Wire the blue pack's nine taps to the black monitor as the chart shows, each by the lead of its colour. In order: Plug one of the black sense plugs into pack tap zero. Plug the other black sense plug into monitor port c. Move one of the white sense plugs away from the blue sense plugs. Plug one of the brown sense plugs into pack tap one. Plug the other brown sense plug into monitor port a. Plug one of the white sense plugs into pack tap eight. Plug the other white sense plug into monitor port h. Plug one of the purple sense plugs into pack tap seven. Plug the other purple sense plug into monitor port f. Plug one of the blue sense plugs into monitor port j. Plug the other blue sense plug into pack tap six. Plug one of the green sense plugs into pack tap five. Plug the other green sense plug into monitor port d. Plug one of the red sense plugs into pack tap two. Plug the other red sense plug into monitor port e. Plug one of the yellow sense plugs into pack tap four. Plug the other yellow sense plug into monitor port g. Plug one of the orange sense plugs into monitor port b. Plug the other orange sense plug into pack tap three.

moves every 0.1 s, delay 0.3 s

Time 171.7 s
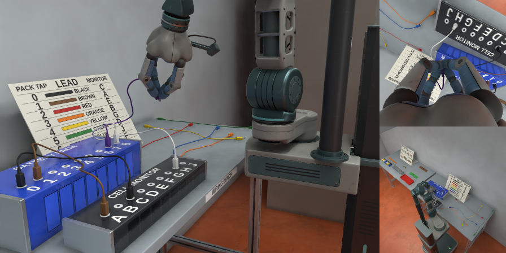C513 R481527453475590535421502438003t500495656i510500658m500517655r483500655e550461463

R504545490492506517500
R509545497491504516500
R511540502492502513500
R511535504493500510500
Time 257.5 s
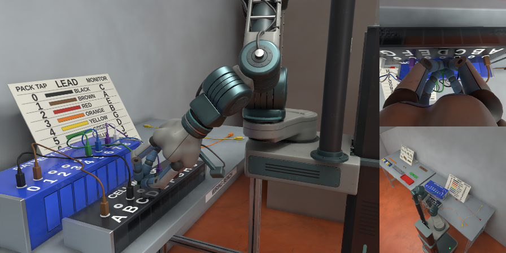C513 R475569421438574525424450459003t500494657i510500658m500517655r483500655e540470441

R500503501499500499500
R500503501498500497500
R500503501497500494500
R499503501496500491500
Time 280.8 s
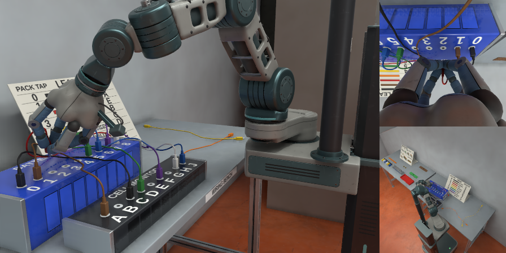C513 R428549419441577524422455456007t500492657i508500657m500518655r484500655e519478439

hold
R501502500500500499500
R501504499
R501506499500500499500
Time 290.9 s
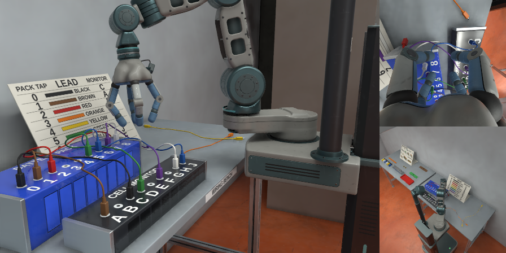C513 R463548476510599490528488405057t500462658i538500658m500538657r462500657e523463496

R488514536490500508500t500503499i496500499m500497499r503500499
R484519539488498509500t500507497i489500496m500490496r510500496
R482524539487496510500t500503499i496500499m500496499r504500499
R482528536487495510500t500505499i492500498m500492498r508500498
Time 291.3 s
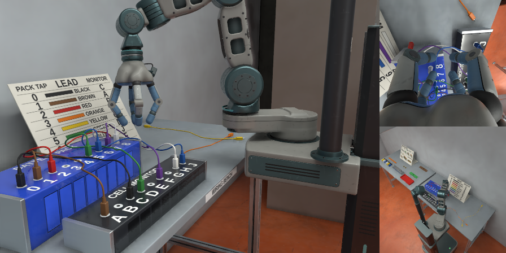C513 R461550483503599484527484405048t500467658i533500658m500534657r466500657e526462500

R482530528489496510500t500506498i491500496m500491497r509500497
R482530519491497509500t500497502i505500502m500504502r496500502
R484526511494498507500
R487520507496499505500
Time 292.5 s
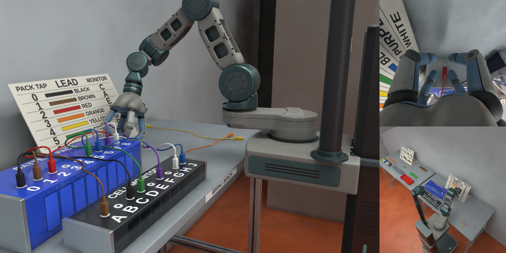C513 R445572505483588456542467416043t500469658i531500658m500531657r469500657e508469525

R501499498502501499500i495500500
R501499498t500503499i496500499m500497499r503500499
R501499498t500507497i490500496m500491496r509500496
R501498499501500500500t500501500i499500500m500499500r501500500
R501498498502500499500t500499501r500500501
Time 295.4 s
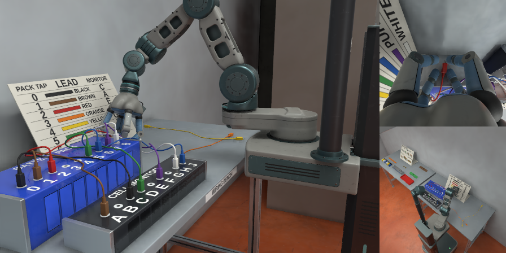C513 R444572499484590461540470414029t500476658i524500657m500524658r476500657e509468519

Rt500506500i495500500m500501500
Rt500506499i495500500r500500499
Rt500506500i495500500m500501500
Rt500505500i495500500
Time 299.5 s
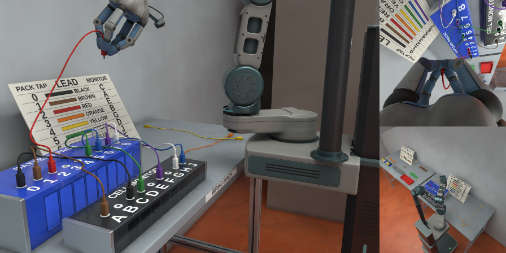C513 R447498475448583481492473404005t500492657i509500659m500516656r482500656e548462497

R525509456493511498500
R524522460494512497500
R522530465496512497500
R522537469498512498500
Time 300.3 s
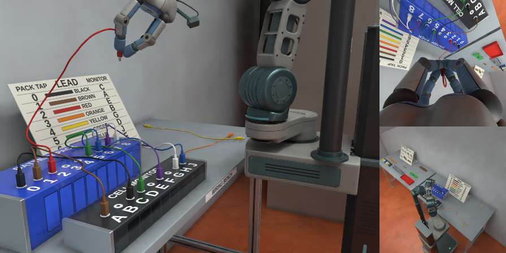C513 R465503441444582486459459419004t500492657i509500659m500516656r482500656e565463478

R510552489502514499500
R507553492503514499500
R506553495503514500500
R506551497502512501500
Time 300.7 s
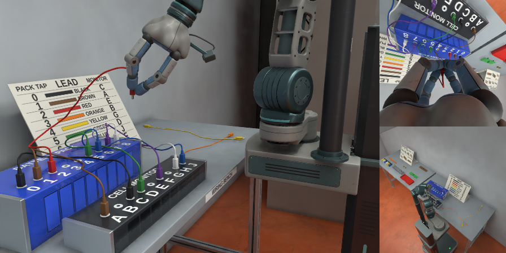C513 R471523433445584498443461428004t500492657i509500659m500516656r482500656e567462471

R508548499501510502500
R510541500501507503500
R510534500500505503500
R509526500
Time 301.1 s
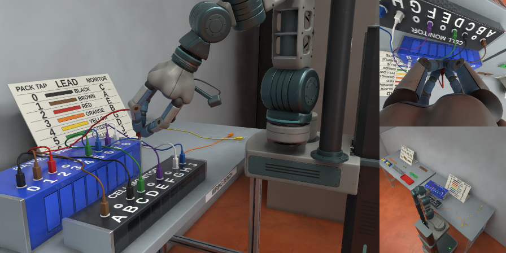C513 R474546431446584512429463440004t500492657i509500659m500516656r482500656e560461460

R508519500499501501500
R506511500
R504506500
R501503500500500500500
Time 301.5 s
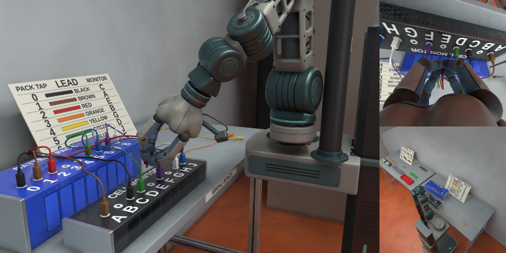C513 R478561431445582517426461446004t500492657i509500659m500516656r482500656e556463452

R500501500
hold
hold
hold
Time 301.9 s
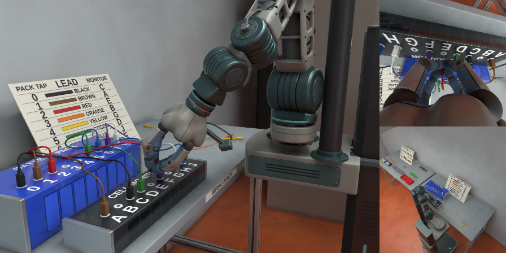C513 R480564431444581517426460446004t500492657i509500659m500516656r482500656e556463451

R500502500499500499500
R499504500
R499505500499499498500
R499505499498499498500
R500506500
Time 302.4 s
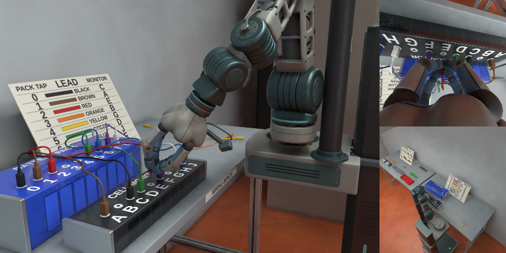C513 R480565430445582516426460446004t500492657i509500659m500516656r482500656e555463451

R500506501
R500505500
R500504500
R500504500
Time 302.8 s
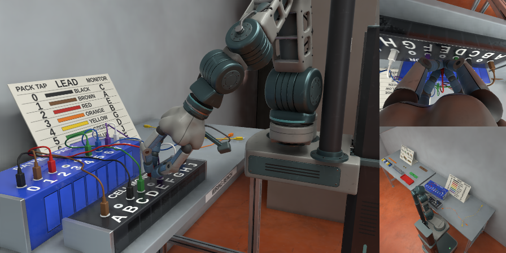C513 R479567430446583514425461446004t500492657i509500659m500516656r482500656e554463451

R500504500
R500503500
R500503500
R500503500500500498500
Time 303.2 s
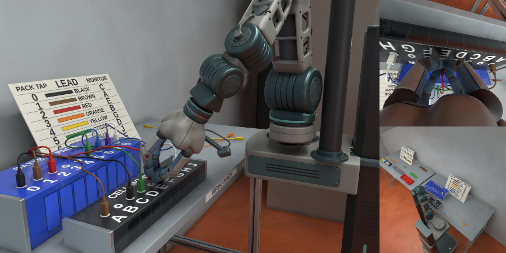C513 R479569430446583514425461446004t500492657i509500659m500516656r482500656e553464449

R500503500499500495500
R499504501498500492500
R499505501497499488500
R499506501497499486500
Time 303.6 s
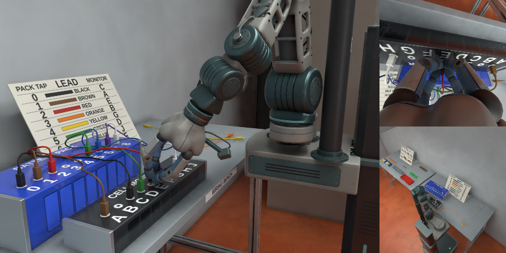C513 R479570430447583514425461446004t500492657i509500659m500516656r482500656e552464449

R499508501497500486500
R499507500498500490500
R501499500501500503500
R501500500
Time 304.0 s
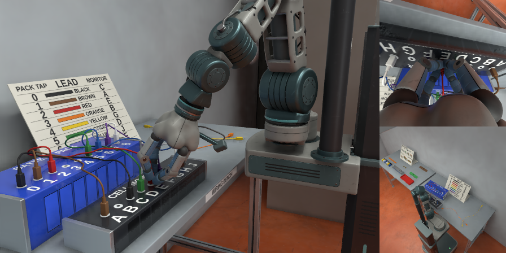C513 R479571430459590511420470447004t500492657i509500659m500516656r482500656e548463453

hold
hold
hold
Ri465500473m500471481
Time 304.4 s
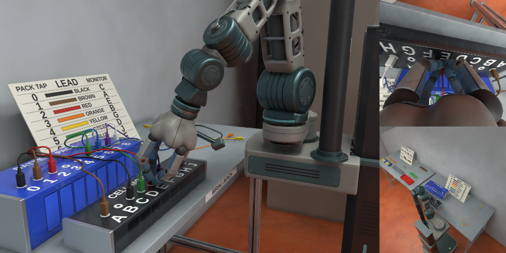C513 R479571430460591511420471448004t500493657i509500659m500516656r482500656e548463453

Rt500514490i475500481m500478487r523500487
Rt500498497i495500493m500493496r509500496
Rt500488500i511500498m500504501r498500501
R500499500t500487501i512500499m500506501r497500501
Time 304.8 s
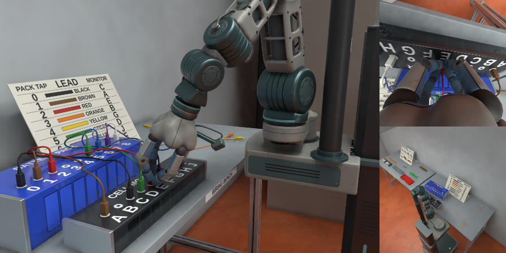C513 R479571430460591511420471448004t500492657i509500659m500516656r482500656e548463453

Rm500505501r497500501
R499500500i506500501m500504501r498500501
hold
Rm500502501
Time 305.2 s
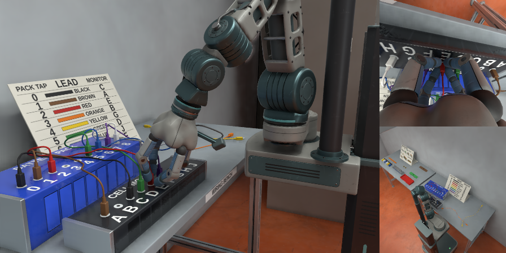C513 R479571430460591511420471448020t500481657i518500657m500520657r479500657e548463453

R500498500
R501496500t500497501i504500501m500503501r499500500
R506493499i503500500
R511489497t500498500m500502500
R517485496m500500499
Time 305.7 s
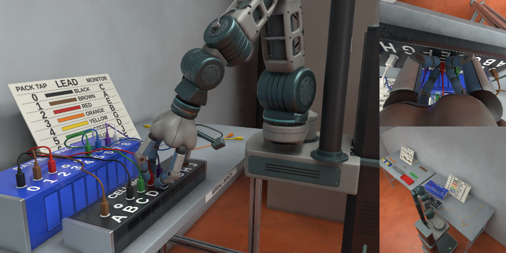C513 R479571430460591511420471448025t500479657i521500657m500523658r477500658e548463453

R520481497t500495499i505500500m500504499r495500499
R516473502499502500500t500485500i515500500m500514499r485500499
R508465509498504500500
R499459518496508500500m500510500r489500500
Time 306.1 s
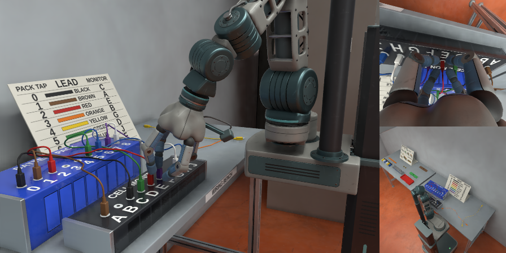C513 R485565429460591511420471448029t500476657i524500657m500525658r477500658e553462456

R494456525495512499500
R492457532493517500500
R492460536491520501500
R492466541490523501500e517504513
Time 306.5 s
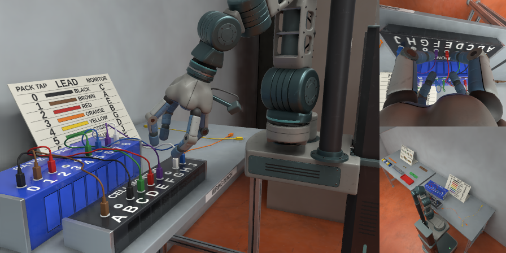C513 R487550434461591509416469456056t500462657i538500657m500538657r463500657e563461465

R490473546490524501500
R489481550492524501500
R488487553493523502500
R487491553493522502500
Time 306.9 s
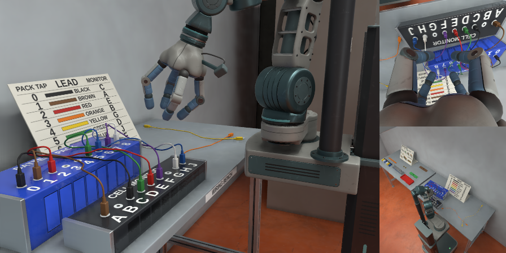C513 R484534450462592508408463487057t500461657i539500657m500538657r462500657e571463473

R487494553494522502500
R486497554494522502500
R487498554494521502500
R488499554495520503500
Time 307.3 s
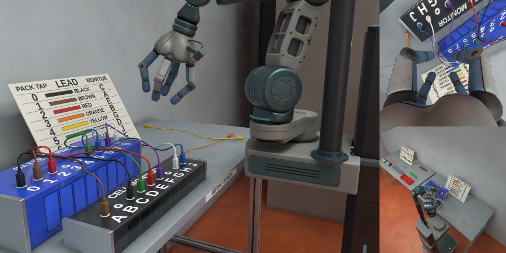C513 R479528472463592510410462522057t500461657i539500657m500538657r462500657e574465476

R489499553495521504500
R490500553494521504500
R490500554494520505500
R490501555494520505500
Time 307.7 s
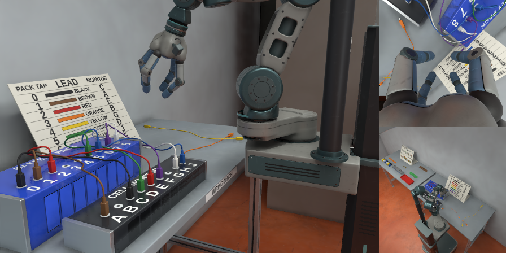C513 R474528495464592514423462552057t500461657i539500657m500538657r462500657e570466476

R491501554493520505500
R490500554493520506500
R490500554493519507500e474495514
R490500554493518508500
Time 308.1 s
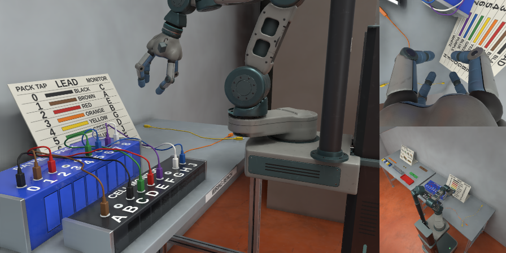C513 R470528518462591516446464576057t500461657i539500657m500538657r462500657e562465478

R491501554492518508500
R491500555492519508500
R491500554492518509500
R491500553492518510500
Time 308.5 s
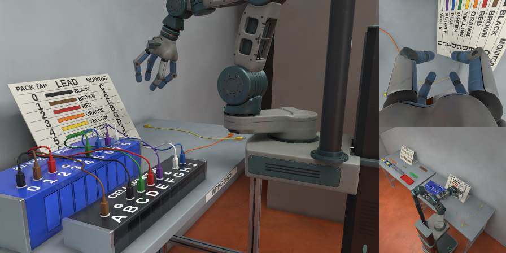C513 R465528542458589518473469591057t500461657i539500657m500538657r462500657e550463485

R491501554492518510500
R491501555492518510500
R491501554491518511500
R491501553491517511500
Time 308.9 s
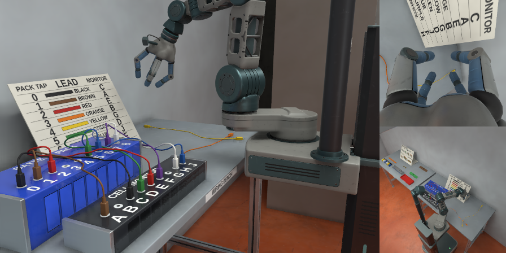C513 R461528565452586519503480598057t500461657i539500657m500538657r462500657e541461499

R491502554491518512500
R491505553491518512500
R491509552491518513500
R491516549490519513500
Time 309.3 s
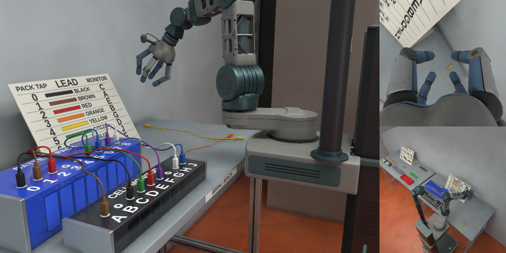C513 R458528588445581521530496595057t500461657i539500657m500538657r462500657e534461516

R491523546489519513500
R492532540489519512500
R493539534488518512500
R493545527489517511500
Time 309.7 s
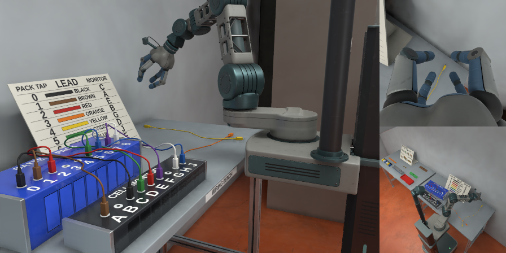C513 R454533610438574526555518582057t500461657i539500657m500538657r462500657e530464535

R494548523490516510500
R495549517491513509500
R496546513493510507500
R498540509496507505500
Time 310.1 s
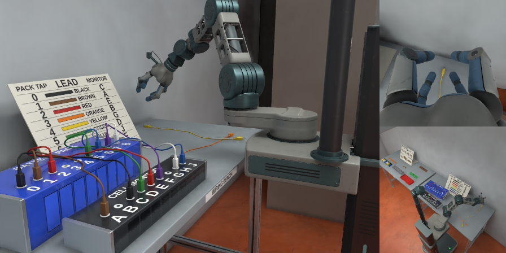C513 R451550625433568530569541560057t500461657i539500657m500538657r462500657e527471551

R498534506498505503500
R498526503499503501500
R498519502499502501500
R499512501
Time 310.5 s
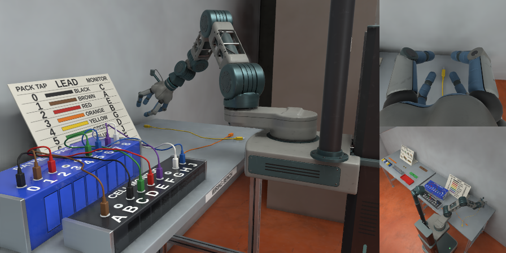C513 R450569631431565533572553546057t500461657i539500657m500538657r462500657e523481563

R500507500
R500503499
hold
hold
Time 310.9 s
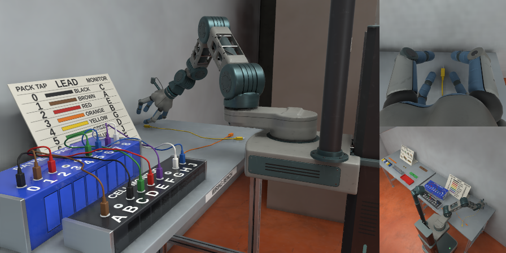C513 R450576632431564534572554543057t500461657i539500657m500538657r462500657e522486567

hold
R500502500t500512500i488500500m500489500r511500500
R501504500
R501505500500501500500t500512500i488500500m500488500r512500500
R502504500t500504498i495500498m500495498r506500498
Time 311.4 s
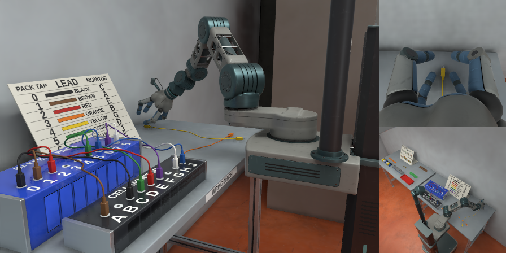C513 R450576632431564534572554543057t500462657i538500657m500538657r462500657e521486567

R501504499t500510496i485500494m500485494r515500494
R502504500t500503499i495500499m500496499r504500499
R502505500500501500500t500508498i489500496m500489496r511500496
R502505500t500509496i486500493m500486493r514500493
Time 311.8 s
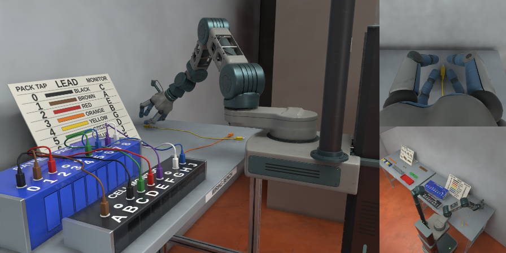C513 R450578632432564534572554543032t500474657i526500657m500526657r474500657e521487568

R501507499t500496502i506500503m500506503r495500503
R500509500m500510505r490500505
R500511500e498508501
R500510500t500502502i500500503m500501503r499500503
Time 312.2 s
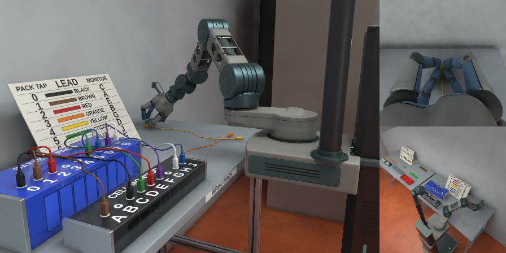C513 R451581632432564535573554542009t500485653i512500651m500513651r488500651e521488568

R500507500i497500501m500497501r503500501
R500507500t500505500i495500500m500497501r503500501
Rt500506500i494500500m500502501r498500501
Rt500506500i494500500
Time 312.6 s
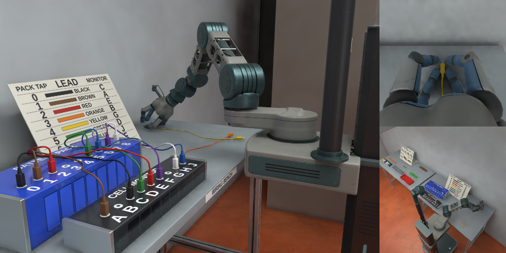C513 R451584632432564535573554542024t500478658i522500658m500521657r479500657e520490569

Rt500506500i495500500
Rt500506500i494500500
Rt500506500i494500500m500503501
Rt500506500i494500500r497500501
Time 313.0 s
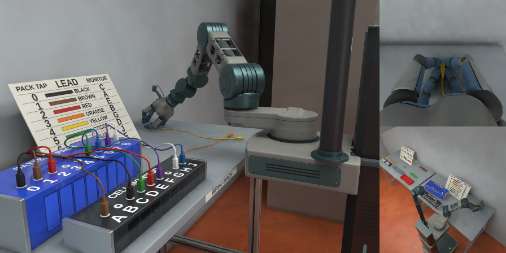C513 R451584632432564535572554542016t500485658i516500658m500519657r481500657e520491569

Rt500506499i494500499
Rt500504498i494500497m500498500r502500500
R500504500t500510493i484500490m500488494r513500494
Rt500518488i473500481m500476487r524500487
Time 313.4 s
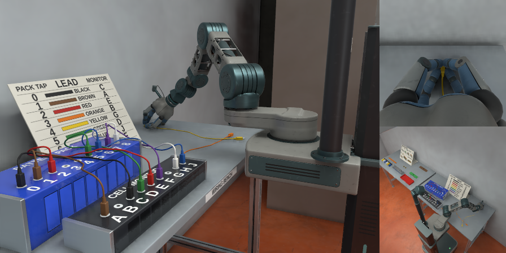C513 R451584632432564535572554542010t500490659i512500659m500520656r481500657e520491569

Rt500522484i467500474m500469480r531500480
R499503499i468500475
Ri468500476m500471481
R499502499r529500481
R499500499t500520487
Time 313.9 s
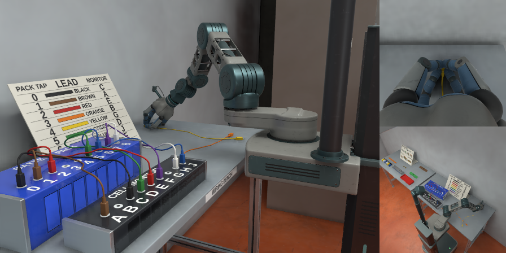C513 R451585632432564535573554542005t500493656i509500657m500517656r483500656e520491569

R499497499
R499491500
R500486500
R501484500
R500485500
R500490500
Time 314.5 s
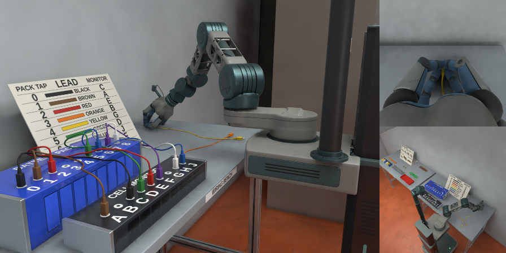C513 R451583632432564535573554542005t500493656i509500657m500517656r483500656e520490569

hold
hold
R500500501
hold
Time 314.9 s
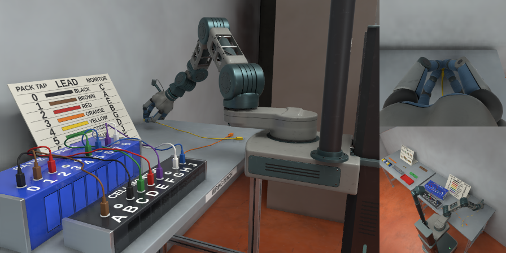C513 R451577632432564535573554542005t500493656i509500657m500517656r483500656e521486566

hold
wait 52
R503496498
R508491495500499499500
R515482490501498497500
